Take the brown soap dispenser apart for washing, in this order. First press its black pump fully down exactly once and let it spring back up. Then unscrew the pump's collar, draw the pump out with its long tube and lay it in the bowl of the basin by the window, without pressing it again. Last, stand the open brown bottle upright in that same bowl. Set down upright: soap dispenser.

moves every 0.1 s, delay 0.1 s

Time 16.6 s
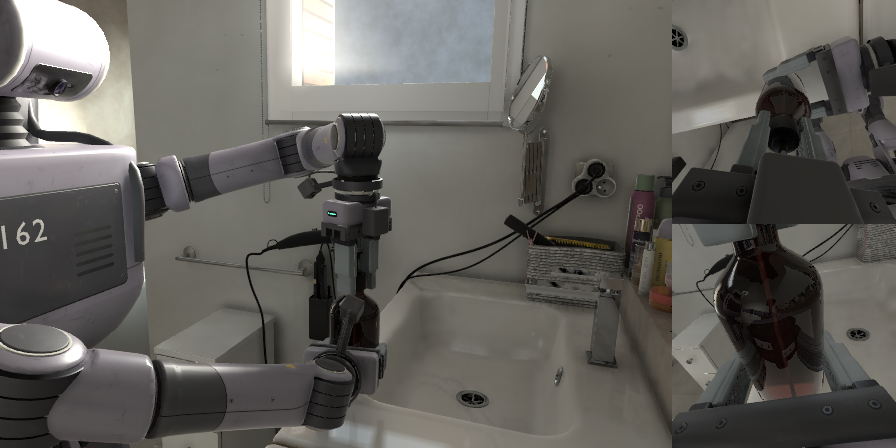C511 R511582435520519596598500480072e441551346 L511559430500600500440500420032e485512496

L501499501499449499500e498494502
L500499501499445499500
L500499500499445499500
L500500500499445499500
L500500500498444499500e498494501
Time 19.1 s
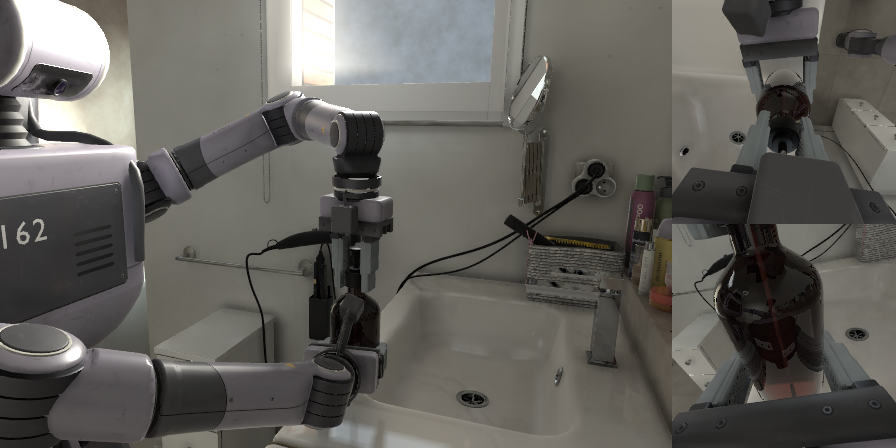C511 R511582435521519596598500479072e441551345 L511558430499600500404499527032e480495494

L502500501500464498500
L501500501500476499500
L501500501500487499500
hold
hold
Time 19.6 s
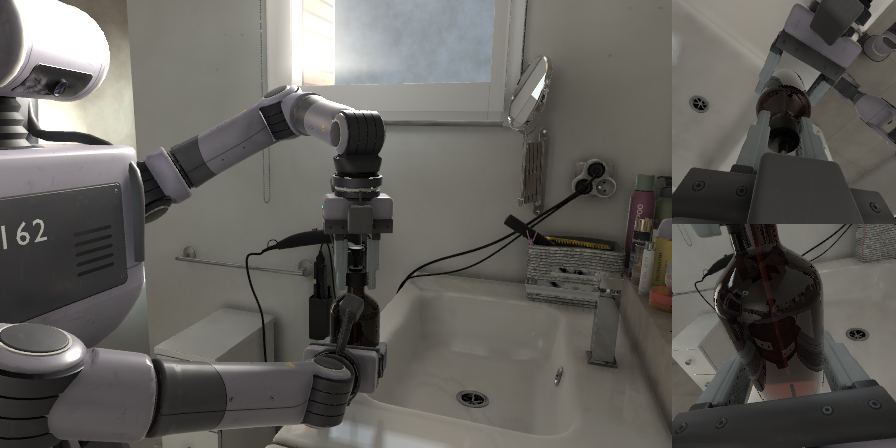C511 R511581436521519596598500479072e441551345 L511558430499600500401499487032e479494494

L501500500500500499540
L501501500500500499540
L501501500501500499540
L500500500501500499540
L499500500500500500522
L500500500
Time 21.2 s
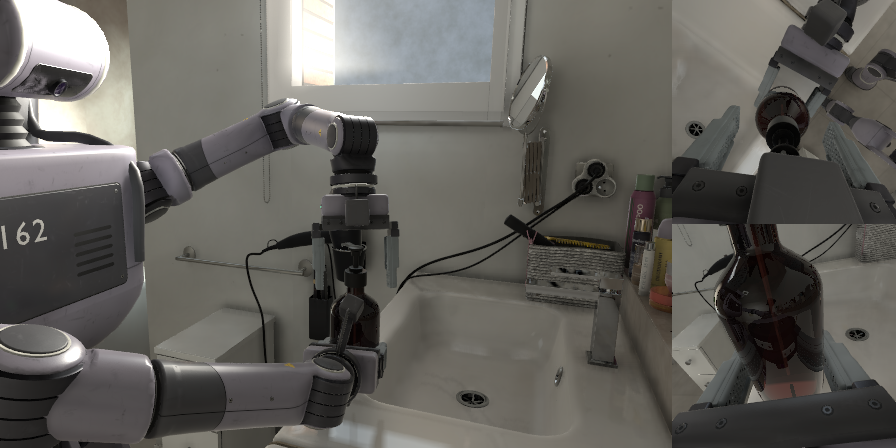C511 R511581435521519596598500479072e441551345 L511557429501595470400500498094e476503510

L498499499482524503500
L498499499482524504500
L498499498483524506500
L498498499484525507500
L498498499485525508500e511512486
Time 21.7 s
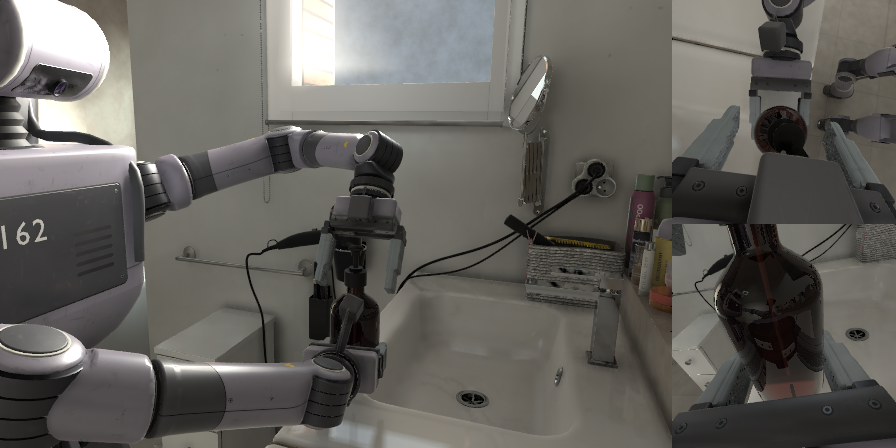C511 R511582435521519596598500479072e441551345 L510557429475579445409499540094e478515513

L498498500486525509500
L499499500489526509500
L499499501493525507500
L499499501497522504500
L499499501499516501500
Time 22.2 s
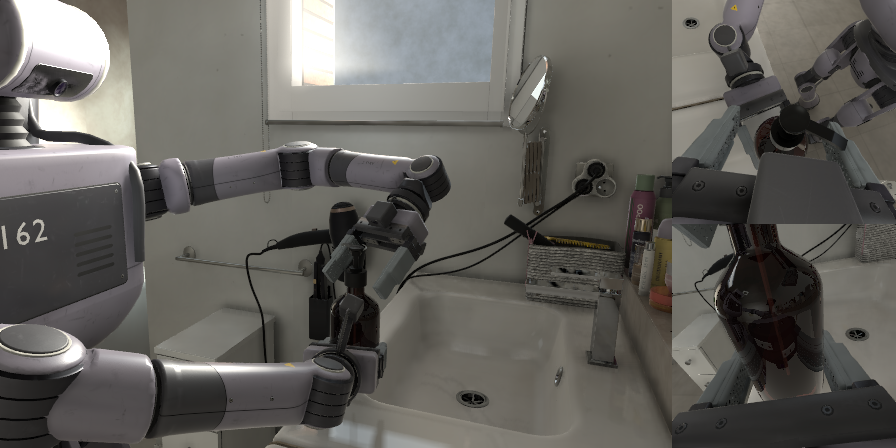C511 R511582435521519596598500479072e441551345 L510556429439562450436500577094e486520498

L500500501500510500500
L500500501500505500500
hold
hold
hold
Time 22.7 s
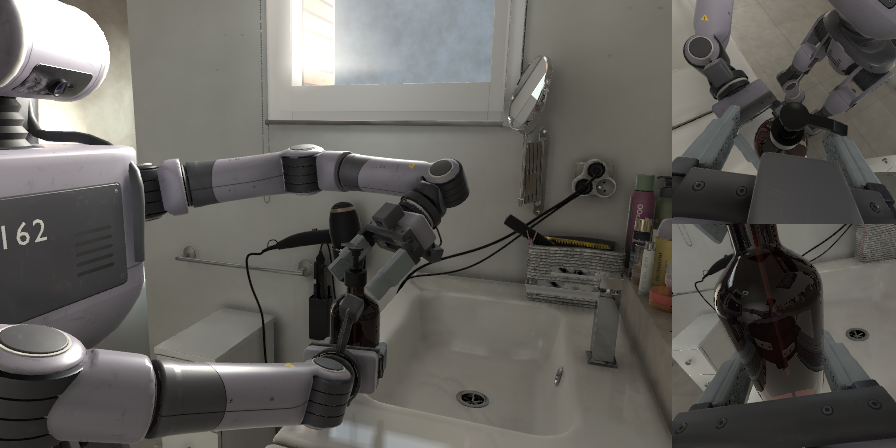C511 R511582435521519596598500479072e441551345 L509556429433561458448500585094e488520494

L500500500500500500460
L500500500500500500460
L500500500500500500460
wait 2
L500500500500500500460
L500500500500500500460
L500500500500500500460
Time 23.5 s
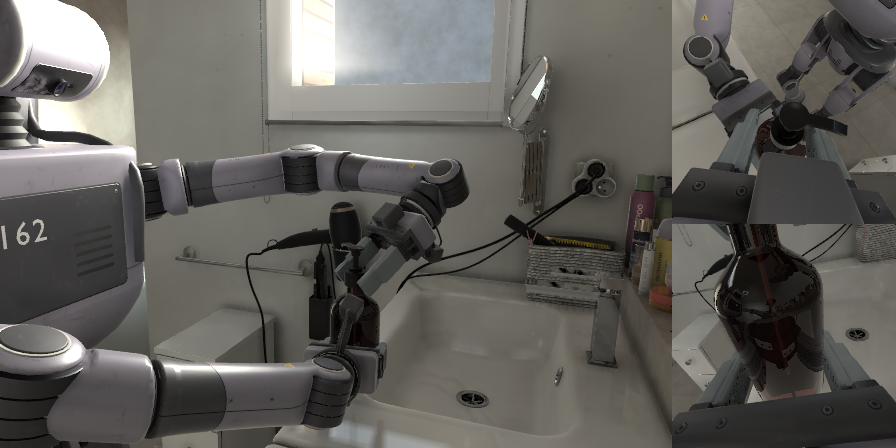C511 R511582435521519596598500479072e441551345 L509556429433561458447500585043e488520494

L500500500500500500460
L500500500500500500490
L500500500500497499490
L500500499500491499490
L501500499500482500500
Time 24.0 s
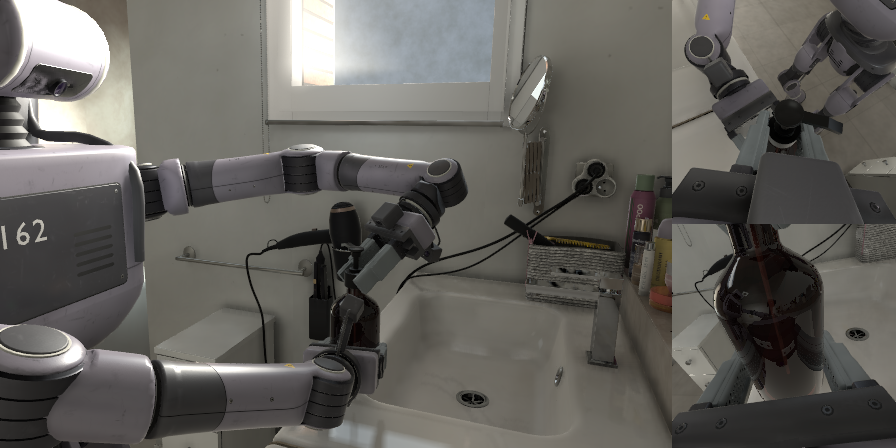C511 R511582435521519596598500479072e441551345 L509556429436562455442500582032e487520497

L501501499500473500500
L501501499500466500500
L500501499499463500500
L501500499499463500500
L501498499500464501500
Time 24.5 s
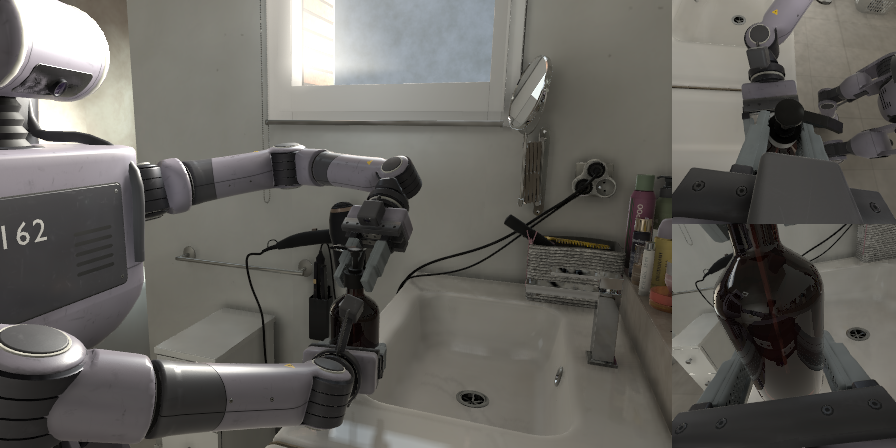C511 R511582435520519596598499480072e441551345 L510556429474562426406501534032e474520521

L501497499500469501500
L500497499499478500500
L500497499499488500500e491495508
L499498499500496501500
L499499499
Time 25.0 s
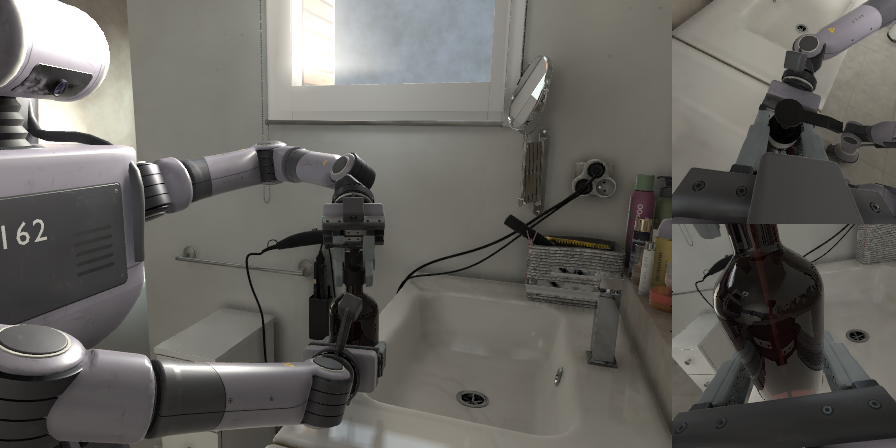C511 R510581436520519596598499479072e441551345 L511554429501561421400500499032e466519529

hold
hold
L499497500
L499492500
L499478500
L500463500
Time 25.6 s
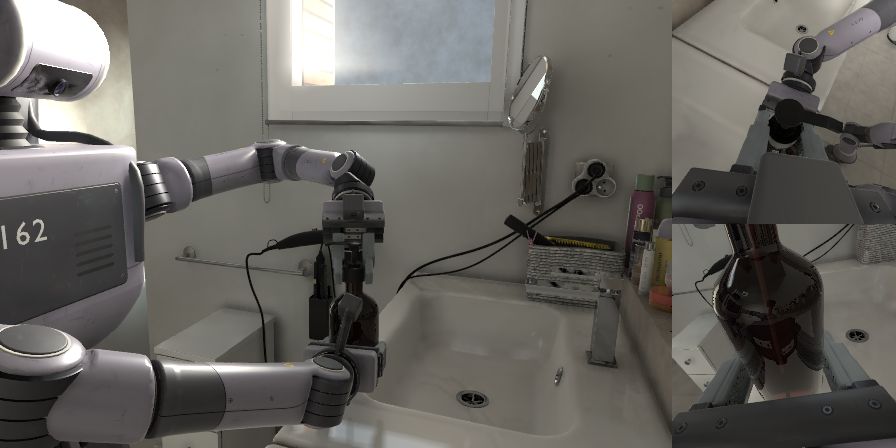C511 R511581435521519596598499479072e441551345 L511552429501561421400500499032e466518529

L501450500
L500443500501500500500
L500440499
L502443501500501497500
L514470509501507488500
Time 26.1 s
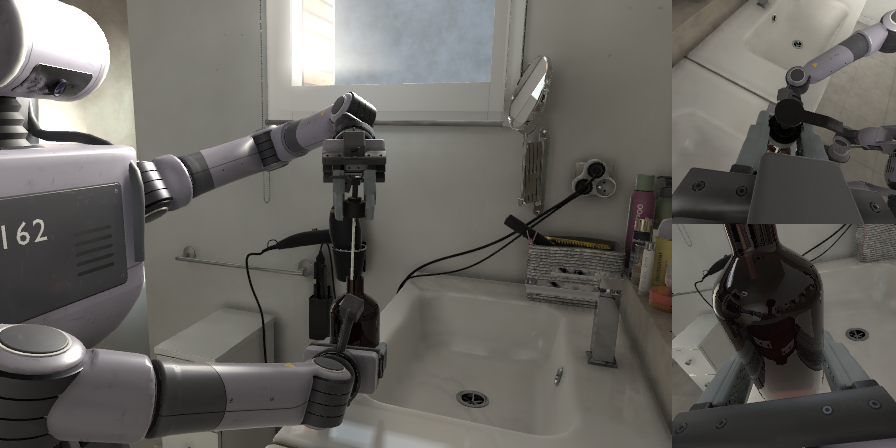C511 R511581435521519596598500479072e441551345 L511523428500562421400500500032e468509525

L526501518503514478500
L532529522504519471500
L531544522505522467500e500516506
L529550521507524465500e500515505
L528550520508526464500
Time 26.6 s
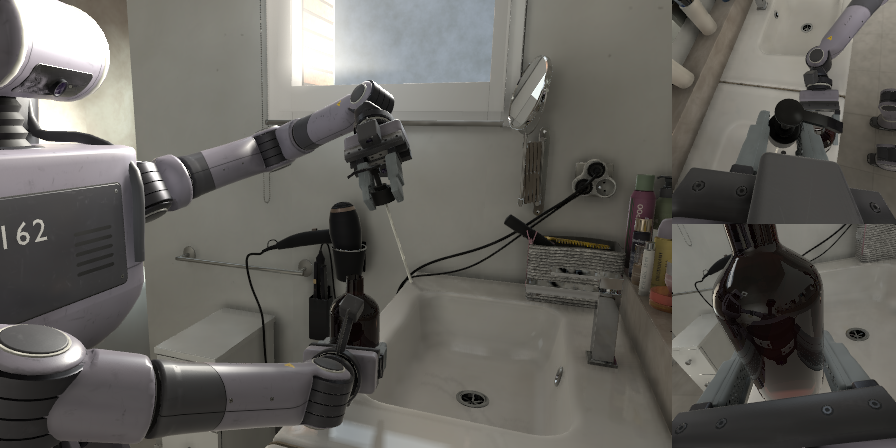C511 R511582435521519596598500479072e441551345 L524532438507566425416544531032e468514526

L528549519509527465500
L527547518510527466500
L526547518511528466500
L525547518511528467500
L524548517512529468500
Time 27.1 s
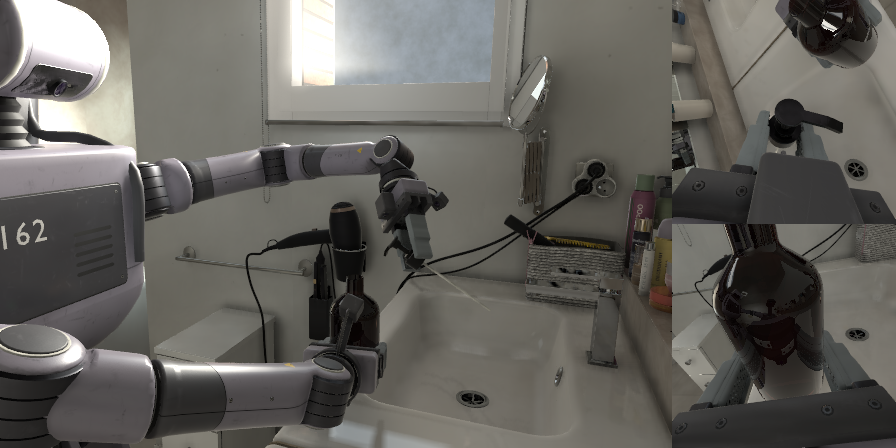C511 R511581435521519596598500479072e441551345 L539558449516573433481569570032e471523525

L523549516513530468500
L522551514514531469500e508512491
L521554514514531471500
L519556513514531473500
L515559511515530474500
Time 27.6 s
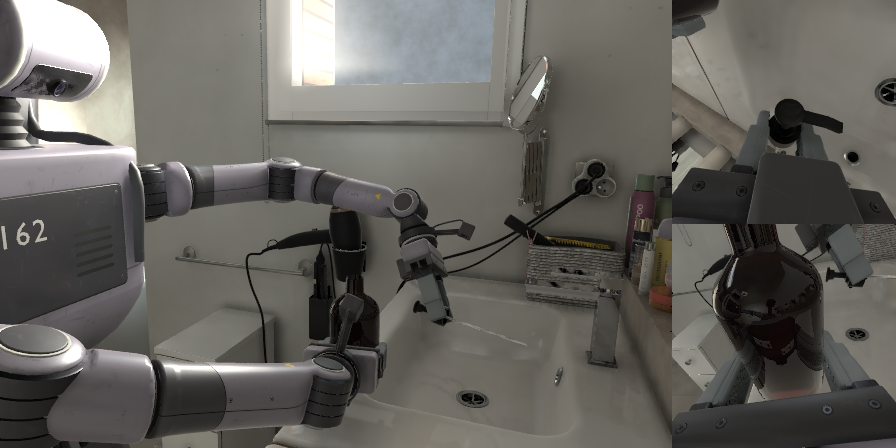C511 R511582435521519596598500479072e441551345 L550587458522578442556539573032e475532520

L512558507514528477500
L509559505512525480500
L505554503508516487500
L502546501504507494500
L501532499
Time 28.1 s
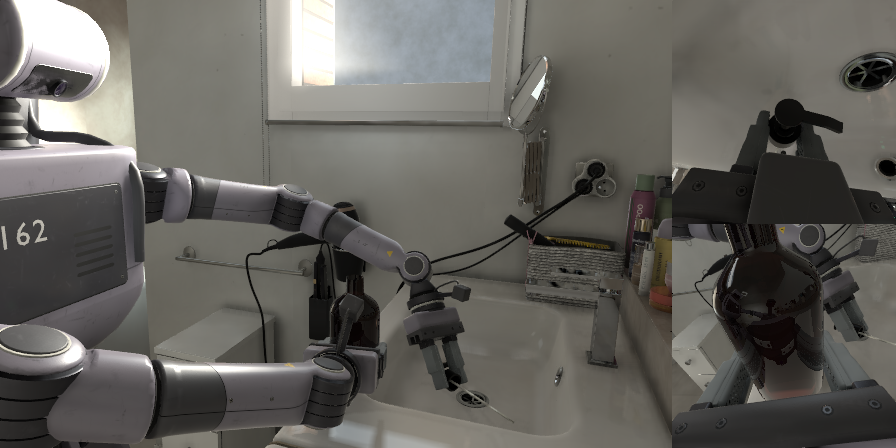C511 R511582435521519596598500479072e441551345 L555618462526582449588501547032e479545512

L500520499500501499500
L500510500
L500505500
hold
L500500500
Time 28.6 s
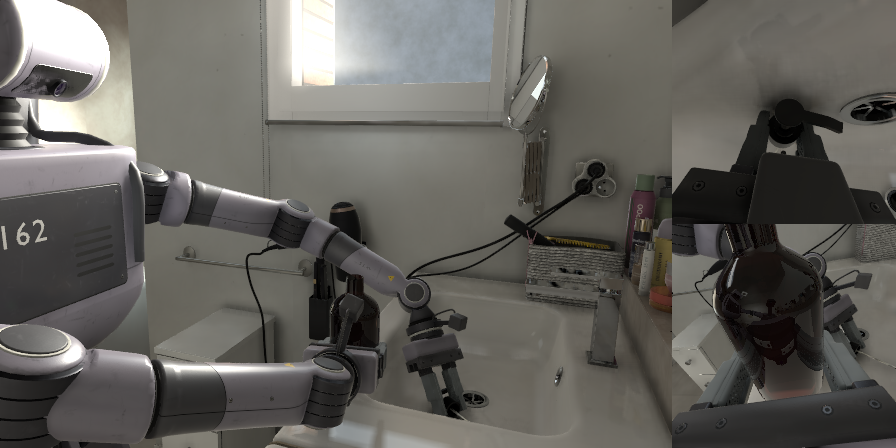C511 R511582435521519596598500479072e441551345 L555626461526582449589500546032e479549509

hold
hold
L500502500
L500505500
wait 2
L500505500500500500533
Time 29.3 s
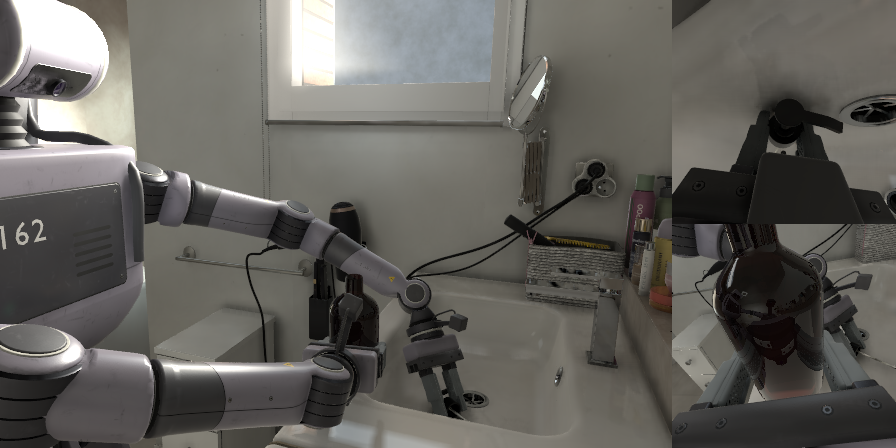C511 R511581435521519596598500479072e441551345 L555626462526582449589500546032e479550509

hold
L500505500501500500500
hold
hold
L495505496
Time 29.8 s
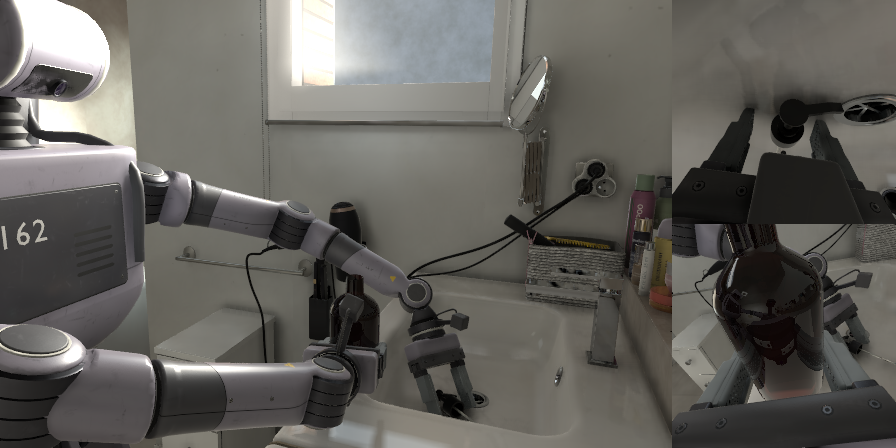C511 R511581435521519596598500479072e441551345 L556626462527582449589500546064e479550509

hold
L497502497
L497495497
L497479498500501500500
L498460500500502500500e497475515
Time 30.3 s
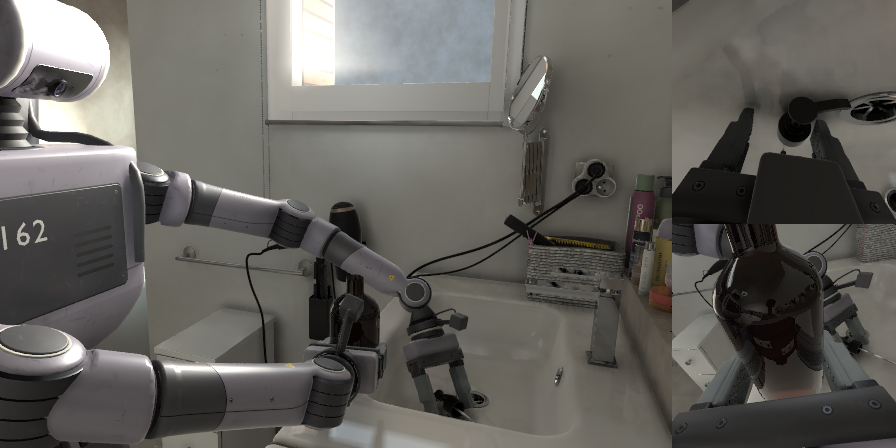C511 R511582435521519596598500479072e441551345 L555623461526582449589500545065e479547511

L495448498499506499500e496472517
L490442494497510499500e494475517
L484442490497513499500
L479441486496515499500
L473445483496516499500
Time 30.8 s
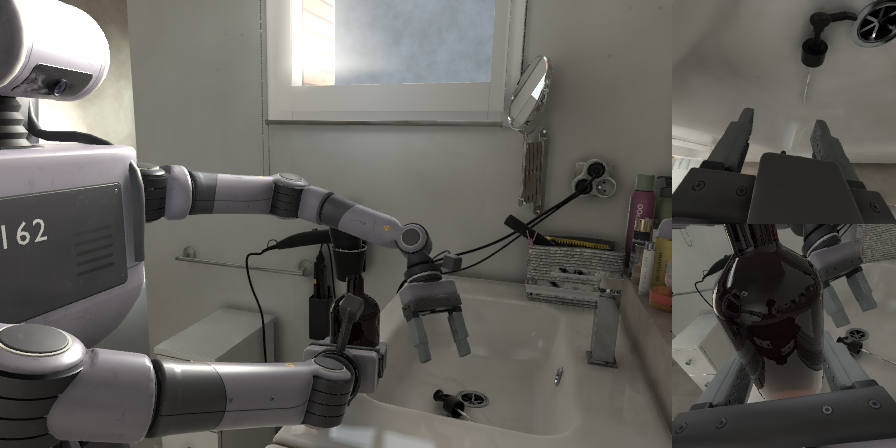C511 R511581435521519596598500479072e441551345 L548592457517579441596500528065e476534520

L470446481496517499500
L468449479496517500500
L466450478495517501500
L464452477495517501500
L462453476496517500500e500486499
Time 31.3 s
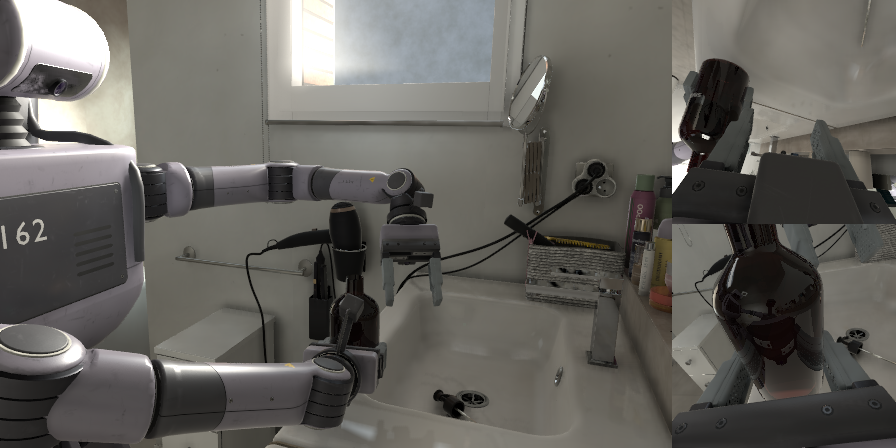C511 R511582435521519596598500479072e441551345 L531564445498573432600500497065e473528523

L461456475496516501500
L461461474496514501500
L464480474497511501500
L468500476498508501500
L481517484
